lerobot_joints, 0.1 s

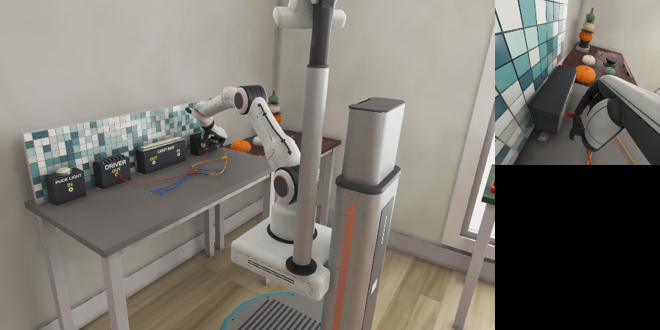R joints 20 44 68 -59 54 94, 791 -376 41, 37 -3 -93, -9 -100 0, 0, tips 23 54 155, 26 77 157, 9 63 91, -14 60 81, -31 58 74. Torso joints 327. Base. Camera -439 947 615, 55 -76 -35, -80 -60 2
{"j1.pos": 20.3, "j2.pos": 44.3, "j3.pos": 68.1, "j4.pos": -58.7, "j5.pos": 53.8, "j6.pos": 93.6, "grip.pos": 0, "thumb_x.pos": 23.4, "thumb_y.pos": 53.6, "thumb_z.pos": 154.9, "index_x.pos": 26.1, "index_y.pos": 76.8, "index_z.pos": 157.3, "middle_x.pos": 9.4, "middle_y.pos": 63.3, "middle_z.pos": 91.3, "ring_x.pos": -14.2, "ring_y.pos": 60.2, "ring_z.pos": 81.4, "little_x.pos": -30.5, "little_y.pos": 58.5, "little_z.pos": 74.1, "t1.pos": 327.1, "forward.pos": 0.0, "left.pos": 0.0, "turn_left.pos": 0.0}

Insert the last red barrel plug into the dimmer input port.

{"j1.pos": 20.2, "j2.pos": 44.5, "j3.pos": 67.9, "j4.pos": -58.7, "j5.pos": 53.8, "j6.pos": 93.6, "grip.pos": 0, "thumb_x.pos": 24.4, "thumb_y.pos": 59.6, "thumb_z.pos": 151.9, "index_x.pos": 27.1, "index_y.pos": 70.7, "index_z.pos": 154.2, "middle_x.pos": 9.3, "middle_y.pos": 63.2, "middle_z.pos": 90.9, "ring_x.pos": -14.4, "ring_y.pos": 60.6, "ring_z.pos": 80.5, "little_x.pos": -30.5, "little_y.pos": 59.5, "little_z.pos": 73.1, "t1.pos": 327.1, "forward.pos": 0.3, "left.pos": 0.1, "turn_left.pos": 0.0}
